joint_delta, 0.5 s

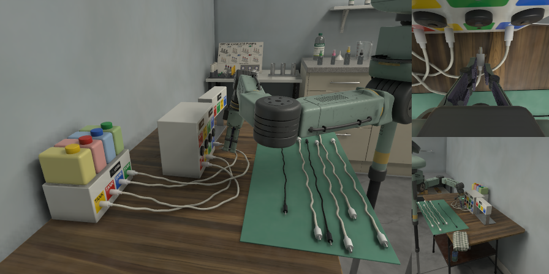R joints -22 90 87 121 -80 -90 -76, 600 -277 812, 19 -8 -98, -37 -93 1, 14. Torso joints 615. Base. Camera 775 649 1229, -8 -92 -37, -99 11 -4

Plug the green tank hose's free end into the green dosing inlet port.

R513501510459505512512486 T497 B500500500
